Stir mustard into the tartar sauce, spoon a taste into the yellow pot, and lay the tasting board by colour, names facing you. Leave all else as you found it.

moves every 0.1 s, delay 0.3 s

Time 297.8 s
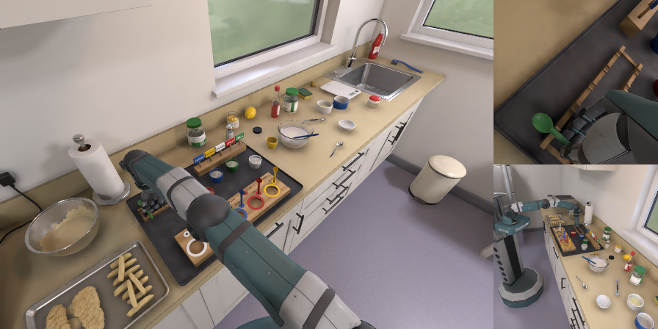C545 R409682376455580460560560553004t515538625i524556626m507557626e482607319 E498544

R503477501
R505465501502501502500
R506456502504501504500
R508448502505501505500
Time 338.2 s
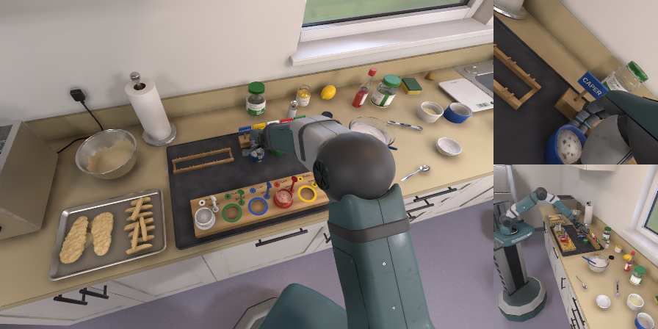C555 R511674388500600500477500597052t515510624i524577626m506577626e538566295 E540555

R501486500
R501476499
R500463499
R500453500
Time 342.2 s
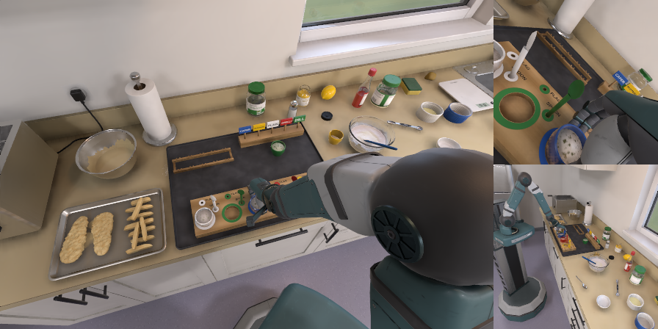C555 R511671334500600500465500594049t515512624i524576625m507577625e539542268 E540555

Rt500497500i500503500m500503500
Rt500495500i500505500m500505500
Rt500492500i500511500m500511500
Rt500496500i500509500m500509500
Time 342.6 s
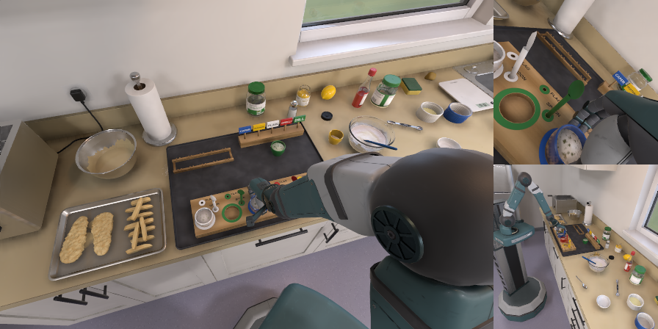C555 R511671334500600500465500594051t515511624i524577625m507577625e539542268 E540555

hold
Rt500501500
hold
hold
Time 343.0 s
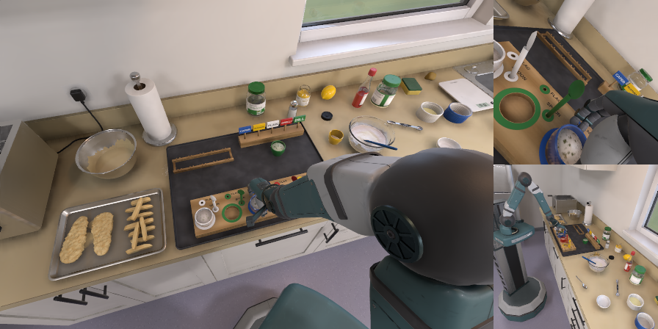C555 R511671334500600500465500594067t515504624i524587625m507587625e539542268 E540555

R500495500
R500489500
R501476499
R501466500
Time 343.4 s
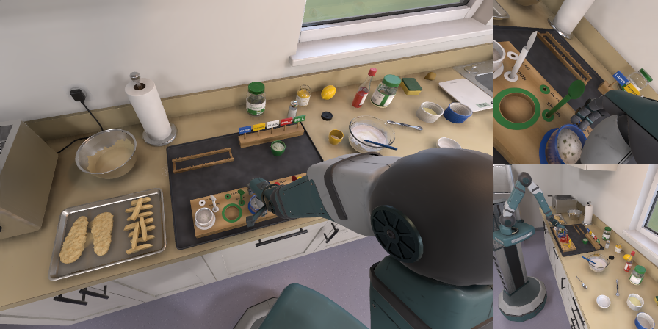C555 R511671334500600500465500594068t515505624i524588625m507588625e539542268 E540555

R503459506500501500500
R505458515500503500500
R509465527500504500500
R513474537500506500500
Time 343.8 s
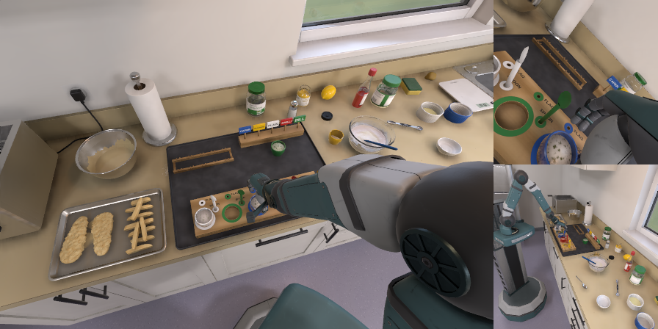C555 R511663334500600500465500594068t515505624i524588625m507588625e542538261 E540555

R517484545500507500500
R518491550500507500500
R519497551500506500500
R520500551501506500500
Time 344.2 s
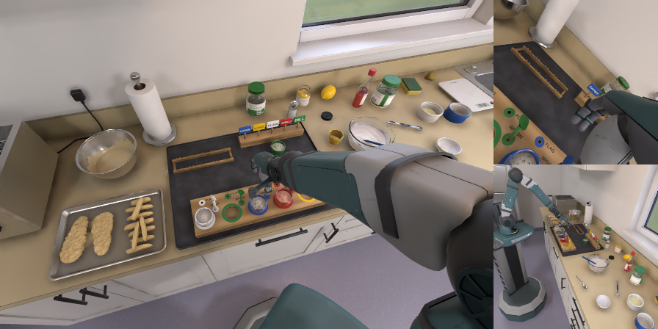C555 R514648344500600500471500596068t515505624i524588625m507588625e545535257 E540555

R520501551501505500500
R520501551501505500500
R520505551501505500500
R518511548501504500500
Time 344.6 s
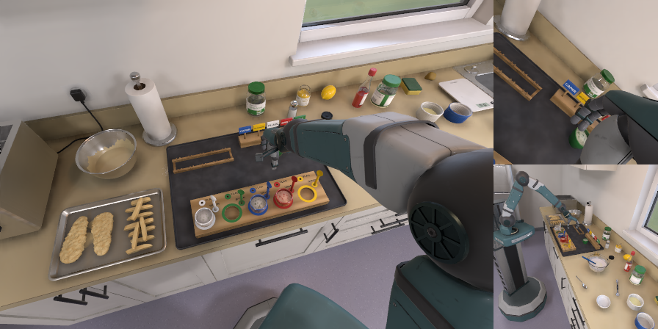C555 R521646365500600500480500598068t515505624i524588625m507588625e545540268 E540555

R516520541501503500500
R512526531501503500500
R508528519
R504524509
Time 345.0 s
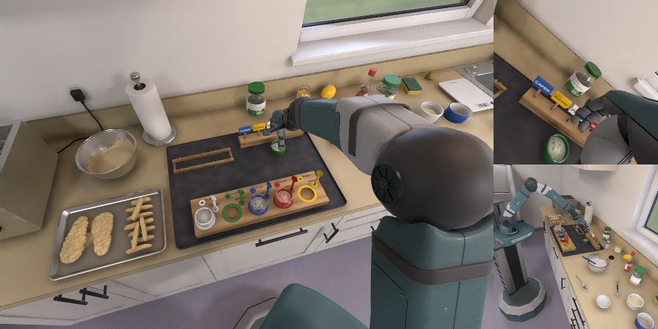C555 R528648385500600500486500599068t515505624i524588625m507588625e546550282 E540555

R502514502
R501505500
hold
hold
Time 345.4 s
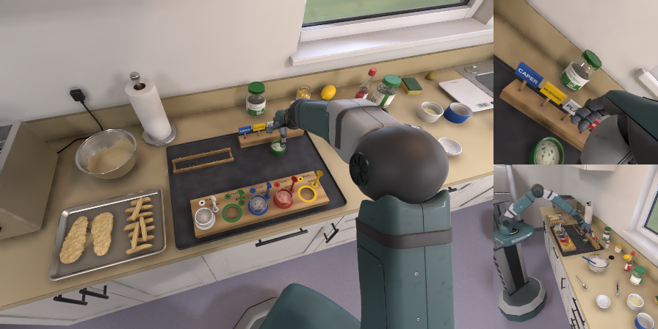C555 R532658394500600500489500599068t515505624i524588625m507588625e547559291 E540555

R500505500
R500511501
R500518502
R500522502
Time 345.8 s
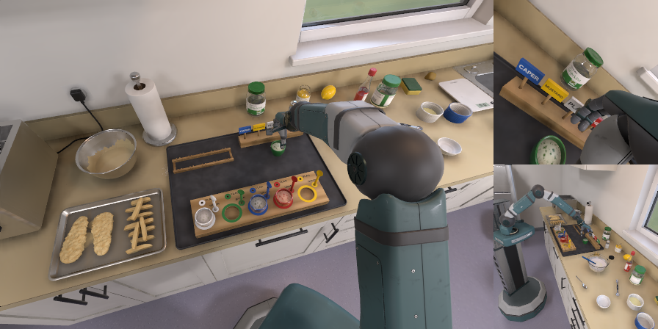C555 R532660395500600501489499599068t515505624i524588625m507588625e547560292 E540555

R500523501
R500520500
R500517500
R500514499
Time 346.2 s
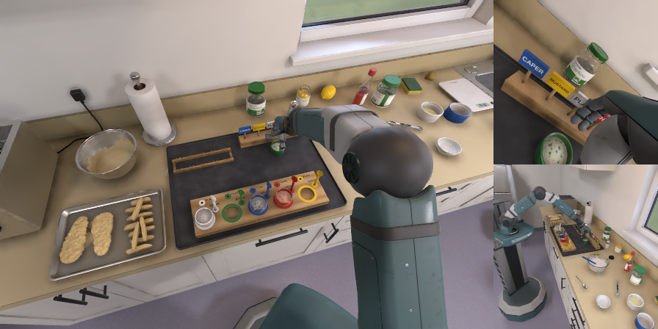C555 R532666395500600500489500599068t515505624i524588625m507588625e547563295 E540555

R500508500
hold
R500500500
hold
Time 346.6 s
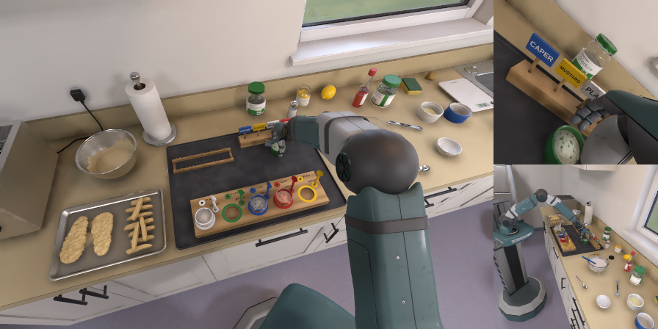C555 R532674395500600501489499599068t515505624i524588625m507588625e546567297 E540555

Rt500506500i500495500m500495500
hold
Ri500495500m500495500
Rt500505500i500495500m500495500
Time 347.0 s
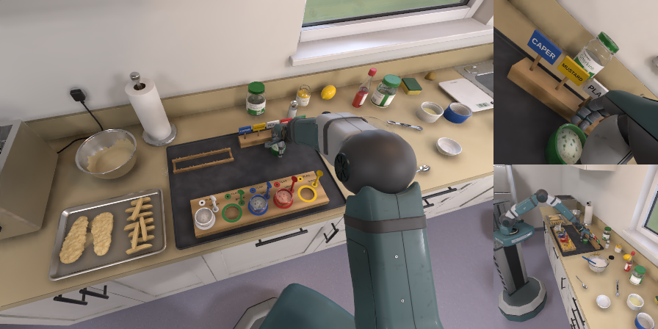C555 R532674395500600501489499599068t515505624i524588625m507588625e546567298 E540555

Rt500504500i500495500m500495500
Rt500504500i500495500m500495500
Rt500499500i500495500m500495500
Rt500502500i499499500m500499500
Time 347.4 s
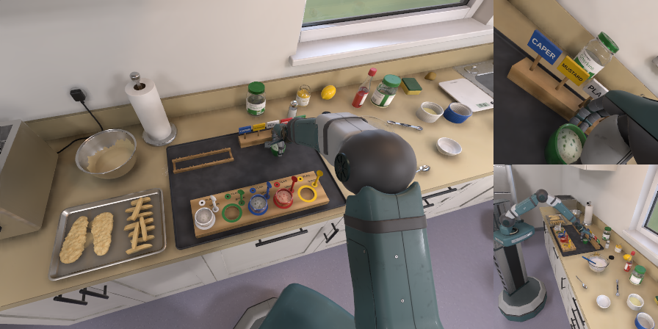C555 R532674395500600501489499599056t515511624i524582625m507583625e546567298 E540555

Rt500507500i499499500m500499500
Rt500512499i499498500m500498499
R500499500i500496500m500496499
R500496500t501511499i500494500m500494499
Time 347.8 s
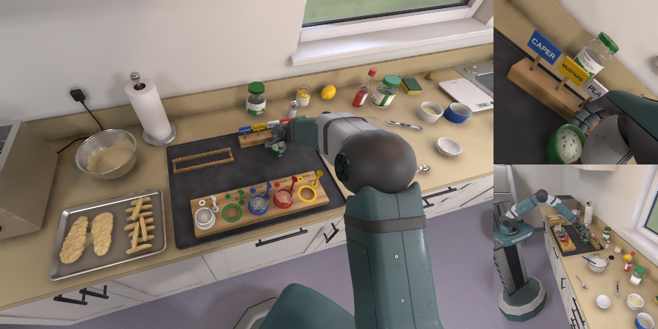C555 R532674395500600501489499599052t515511624i524578625m507578625e546567298 E540555

R500491500i500493499m500493499
R500480499
R501469499
R500457500
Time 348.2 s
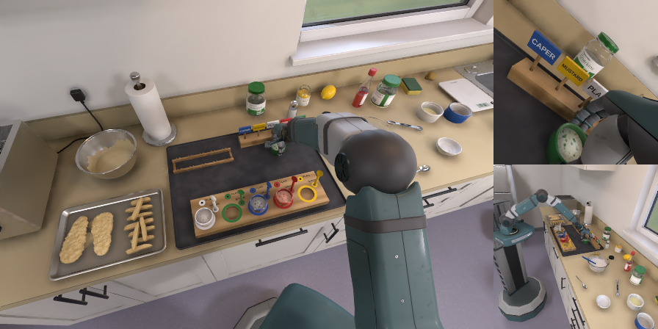C555 R532674395500600501489499599050t515514624i524579626m507579625e546567297 E540555

R500450499
R497449494
R492453487499499500500
R485464476499497500500
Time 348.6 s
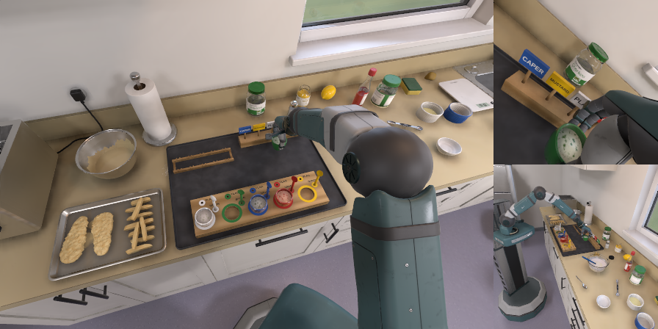C555 R532663395500600501489499599049t515514625i524578625m507578625e547561293 E540555

R478476466500495500500
R474488458500494500500
R471495455500493500500
R470499454499493500500
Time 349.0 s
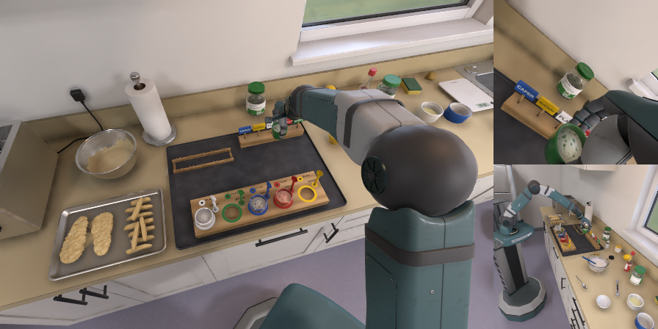C555 R529644390500600500487500599049t515514625i524578625m507578625e547551284 E540555

R469500453499492500500
R469500453499492500500
R469500452499492500500
R469500452500491500500
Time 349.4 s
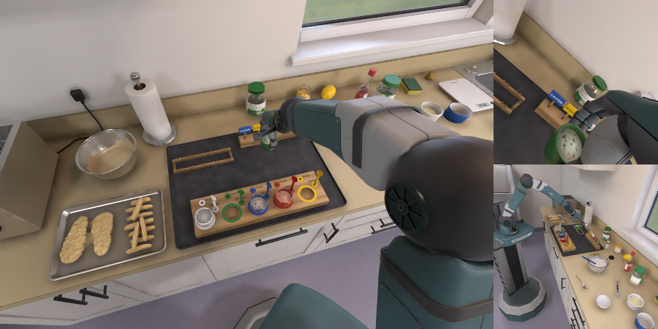C555 R518641372500600501478499598049t515514625i524578625m507578625e544542271 E540555

R469499453500490500500
R468500453499490500500
R469502454499490500500
R472508458499491500500
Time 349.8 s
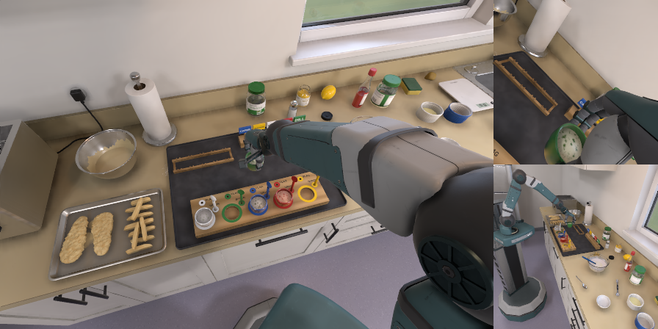C555 R506641353500600501466499594049t515514625i524578625m507578625e543537259 E540555

R476515465499492501500
R482525476499495501500
R489533486500497500500
R494538494500498500500
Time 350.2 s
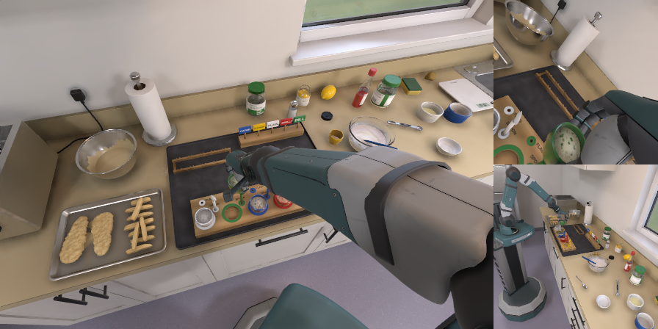C555 R495642335500600501454499589049t515514625i524578625m507577625e542534250 E540555

R497539497
R499535499
R500528500
R500516500
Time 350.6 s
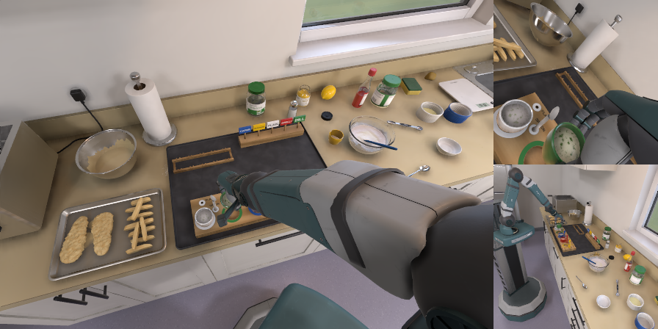C555 R490655328500600500449500586049t515514625i524578625m507577625e538536255 E540555

hold
hold
hold
R500502500
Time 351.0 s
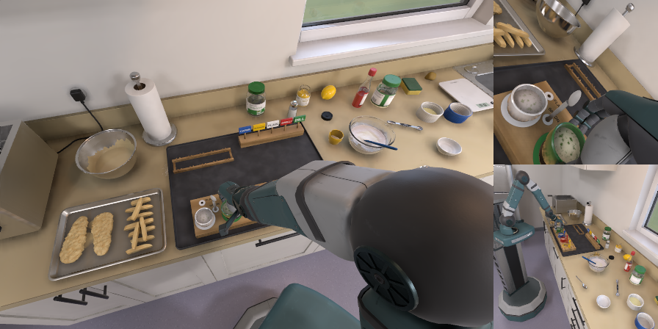C555 R490666328500600500449500586049t515514625i524578625m507577625e533540263 E540555

R500504500
R500507500
R501508500
R501509500
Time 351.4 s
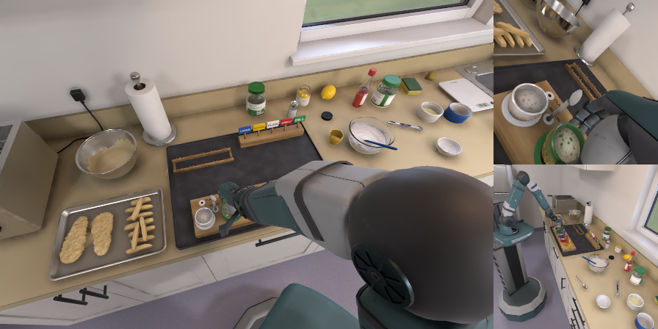C555 R489667328500600500449500586049t515514625i524578625m507577625e532541263 E540555

R500507500t501512499m500497499
R499505499
R499504499
R499503499
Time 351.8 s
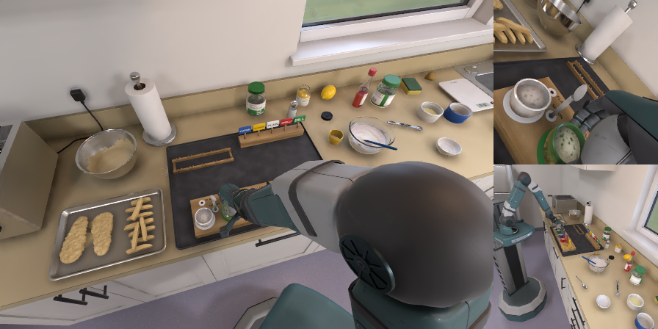C555 R490670328500600501449499586049t514514624i524578625m507577625e531542266 E540555

hold
Rt503509499i499496500
Rt501503500i500499500m500499500
Rt500499500i500501500m500501500
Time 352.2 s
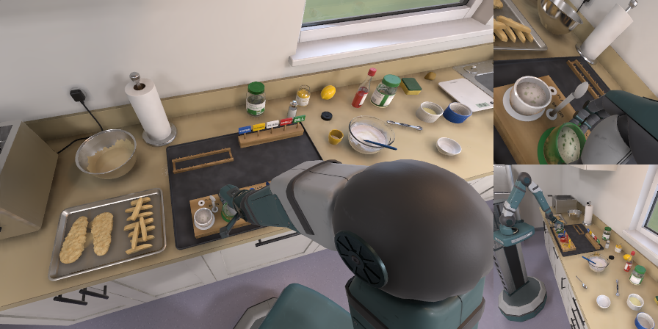C555 R489671328500600501449499586049t513514624i524578625m506577625e531543266 E540555

Rt500497500i500503500m500503500
Rt500495500i500505500m500505500
Rt501491500i500509500m500511500
Rt502494500m500508500
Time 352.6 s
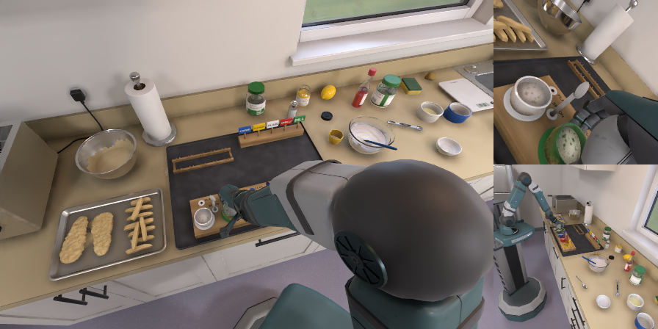C555 R489671328500600501449499586051t513513624i524579625m506578625e531543266 E540555

hold
R500499500t501500500
R500494500
R501487500
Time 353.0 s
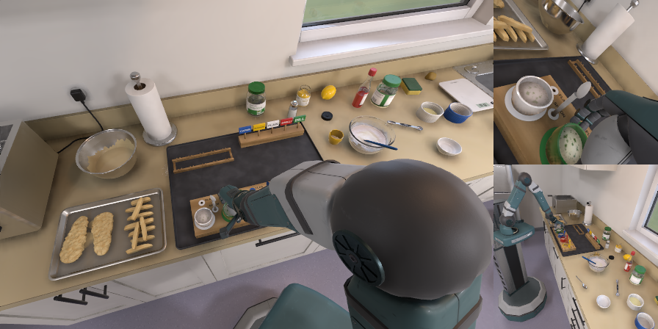C555 R489671328500600500449500586067t514505624i524587625m506587625e531543266 E540555

R501474500
R503463501
R509457507501501499500
R517459514501502498500
